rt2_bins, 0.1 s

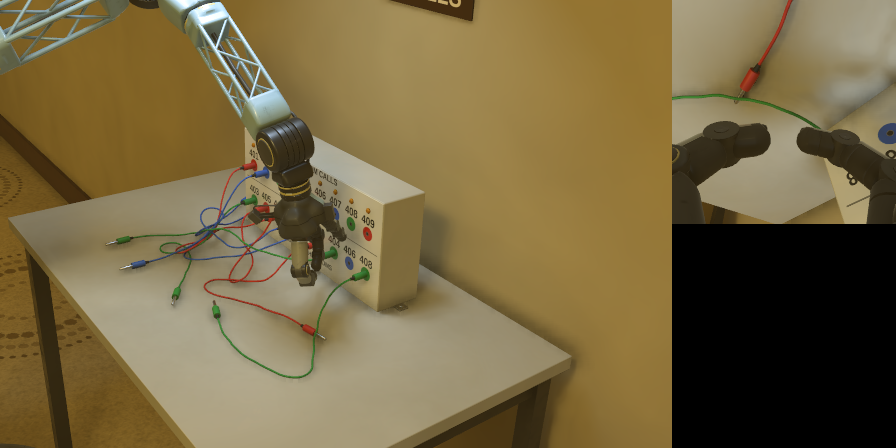R 722 -330 116, 20 -6 -98, 62 78 8, 20, tips 0 -23 158, 30 123 158, 0 21 160, -30 125 157. Base. Camera 136 -1589 888, 40 81 -43, 90 -43 3

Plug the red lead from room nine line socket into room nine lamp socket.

0 124 127 126 128 129 108 221 128 128 128 128 128 128 128 128 128 128 128 128 128 128 128
